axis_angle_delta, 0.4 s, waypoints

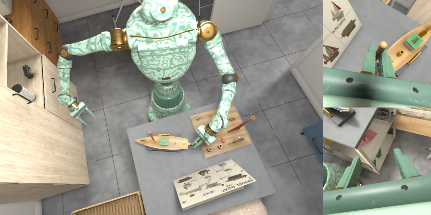R 354 -534 192, 55 56 -62, 71 -70 0, 62. L 586 134 241, 42 -65 -63, -84 -54 0, 8. Base. Camera 803 7 1414, -37 -4 -93, 7 100 -7

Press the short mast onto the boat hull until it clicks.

right position: 0.0 0.0 0.0; rotation: -0.98 -0.11 -0.17 0.1
left position: -1.6 -8.9 3.0; rotation: 0.01 0.03 -1.00 15.9; gripper: 0.0
base: 0.0 0.0 -0.1
